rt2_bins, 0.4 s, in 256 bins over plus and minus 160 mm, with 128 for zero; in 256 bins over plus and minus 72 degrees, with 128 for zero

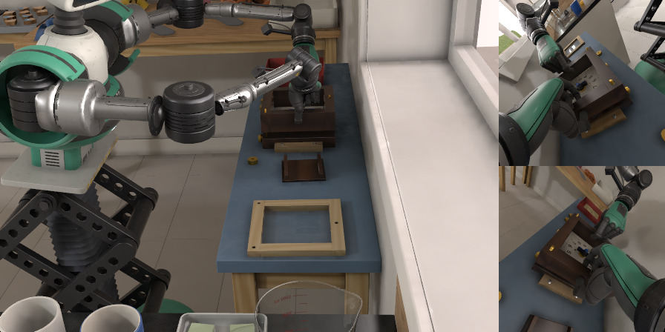R 537 144 928, -1 10 -99, -1 99 10, 10, tips 17 29 108, 18 63 109, 6 45 63, -10 43 56, -22 42 51. L 538 301 926, 0 -13 -99, 0 99 -13, 10, tips 17 -29 107, 18 -63 108, 7 -45 63, -10 -43 56, -22 -41 51. Base. Camera 570 -1276 1552, -10 88 -47, 99 8 -7

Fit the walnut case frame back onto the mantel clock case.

0 128 128 116 128 128 128 255 128 128 128 128 128 128 128 128 128 128 128 128 128 128 128 128 128 116 128 128 128 255 128 128 128 128 128 128 128 128 128 128 128 128 128 128 128 128 128 128
